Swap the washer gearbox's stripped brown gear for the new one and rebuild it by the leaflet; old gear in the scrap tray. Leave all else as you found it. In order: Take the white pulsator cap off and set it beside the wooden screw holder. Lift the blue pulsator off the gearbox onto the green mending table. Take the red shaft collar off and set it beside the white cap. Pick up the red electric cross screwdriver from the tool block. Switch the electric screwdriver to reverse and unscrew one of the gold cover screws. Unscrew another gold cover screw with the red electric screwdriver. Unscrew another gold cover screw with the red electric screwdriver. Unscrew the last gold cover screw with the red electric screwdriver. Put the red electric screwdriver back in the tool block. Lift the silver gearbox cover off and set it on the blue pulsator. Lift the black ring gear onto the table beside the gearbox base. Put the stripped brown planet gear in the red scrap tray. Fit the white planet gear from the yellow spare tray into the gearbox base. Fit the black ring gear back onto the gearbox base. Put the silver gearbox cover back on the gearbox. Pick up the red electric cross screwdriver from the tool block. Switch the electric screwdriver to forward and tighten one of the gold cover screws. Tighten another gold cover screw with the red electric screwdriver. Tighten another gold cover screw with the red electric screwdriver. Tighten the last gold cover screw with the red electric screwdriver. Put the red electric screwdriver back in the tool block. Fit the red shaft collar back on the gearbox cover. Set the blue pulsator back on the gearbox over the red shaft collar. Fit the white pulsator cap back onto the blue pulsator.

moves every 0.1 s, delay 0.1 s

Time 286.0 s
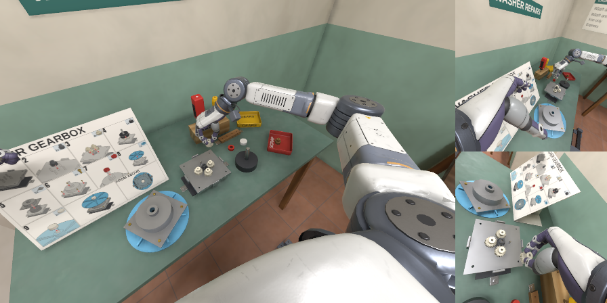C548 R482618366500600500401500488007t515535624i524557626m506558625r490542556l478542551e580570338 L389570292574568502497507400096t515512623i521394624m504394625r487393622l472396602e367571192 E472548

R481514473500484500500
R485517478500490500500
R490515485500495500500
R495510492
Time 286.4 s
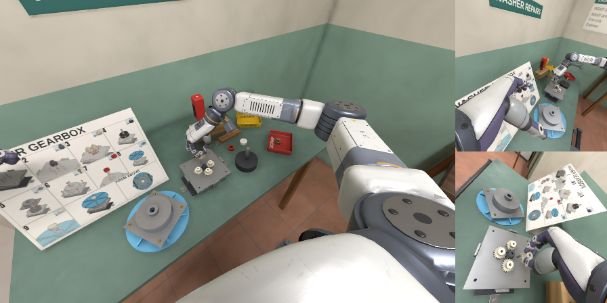C548 R475624356500600500405500469007t515535624i524557626m506558625r490542556l478542551e574574339 L389570292574568502497507400096t515512623i521394624m504394625r487393622l472396602e367571192 E472548

hold
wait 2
Rt501511497i498492497r499501500
hold
hold
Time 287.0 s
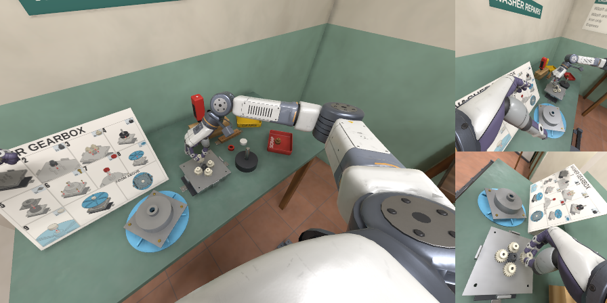C548 R474625355500600500405500469007t515535624i524557626m506558625r490543556l478542551e573575339 L389570292574568502497507400096t515512623i521394624m504394625r487393622l472396602e367571192 E472548

R500501500
R501503500
R501505499
R501505500
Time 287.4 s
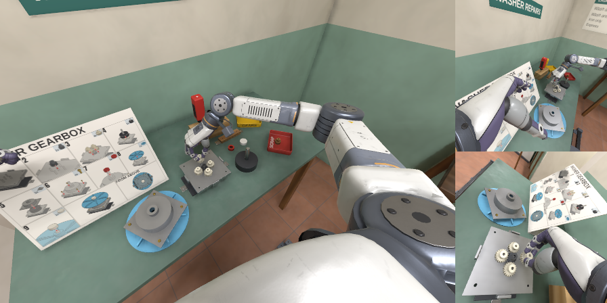C548 R474626355500600500405500469008t515535624i524557626m506558625r489543556l478542551e573575339 L389570292574568502497507400096t515512623i521394624m504394625r487393622l472396602e367571192 E472548

R500506500
R500506500
R500506499
R500506500
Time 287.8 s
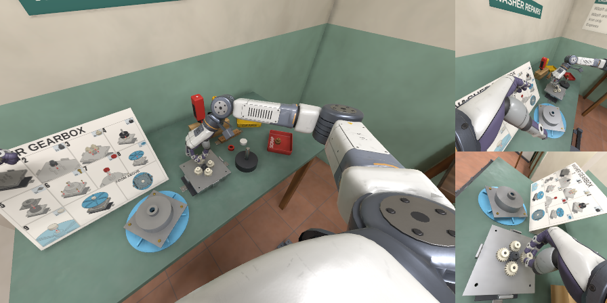C548 R475628355500600500405500469008t515535624i524557626m506558625r489543556l478542551e573576339 L389570292574568502497507400096t515512623i521394624m504394625r487393622l472396602e367571192 E472548

R500506500
R500506500
R500506500
R500506500
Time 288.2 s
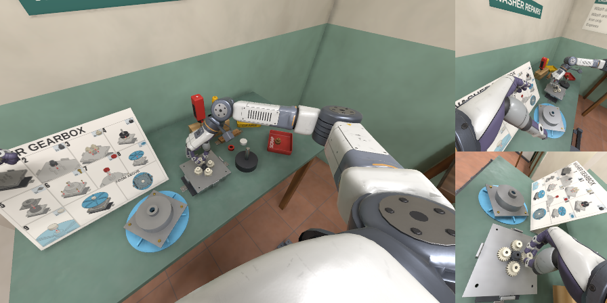C548 R475630355500600500405500469008t515535624i524557625m506558625r489543556l478542551e573577339 L389570292574568502497507400096t515512623i521394624m504394625r487393622l472396602e367571192 E472548

R500506500
R500506500
R500505500
hold
